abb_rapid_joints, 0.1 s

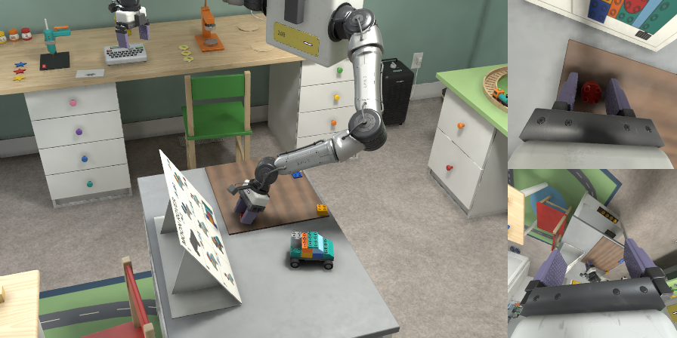R joints 95 60 -80 99 97 -97 117, 526 -347 438, 6 10 -99, -97 -22 -8, 94. L joints 54 41 -88 85 46 -43 36, 571 222 31, 42 -18 -89, -39 -92 0, 46. Torso joints 488. Base. Camera 1530 1174 1206, -58 -55 -59, -69 72 1
T_ROB_R: MoveAbsJ [94.9,59.8,-80.0,98.9,96.9,-97.4,117.3], vmax, fine, tool0;
T_ROB_R: g_MoveTo 94.0;
T_ROB_L: MoveAbsJ [53.8,41.0,-88.3,84.8,45.9,-42.5,36.4], vmax, fine, tool0;
T_ROB_L: g_MoveTo 46.0;
Set_torso [488.4];
Set_base [0.0,0.0,0.0];

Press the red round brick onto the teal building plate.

T_ROB_L: MoveAbsJ [53.8,41.0,-88.3,84.9,45.8,-42.6,36.4], vmax, fine, tool0;
T_ROB_L: g_MoveTo 6.0;
Set_base [-0.1,0.0,0.0];
